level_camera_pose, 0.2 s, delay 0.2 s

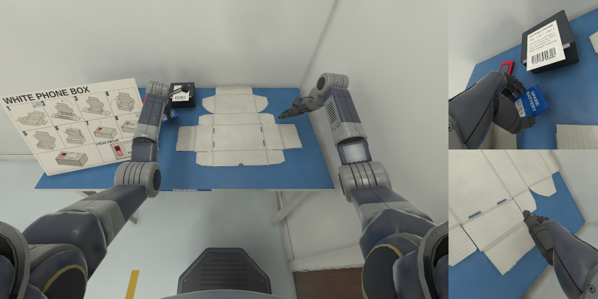R 302 580 509, 14 94 -31, -37 34 86, 28, tips 55 104 74, 26 141 100, 4 153 102, -17 145 97, -40 123 85. L -259 595 607, 0 100 -1, 46 -1 -89, 50, tips 15 -15 124, 20 -79 125, 4 -80 126, -13 -76 121, -28 -74 109. Base. Head 0 55. Camera 1444, 0 82 57, 100 0 0
R575645377514594469463534586028t500500500i500500500m500500500r500500500l500500500 L435649402500600499546499411050t500500500i500500500m500500500r500500500l500500500 B500500500 E500500

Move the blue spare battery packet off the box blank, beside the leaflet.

R576645377514594469463534586029i501502498 L434656404500600500547500412035t500479495i500514498m500508499r500502500
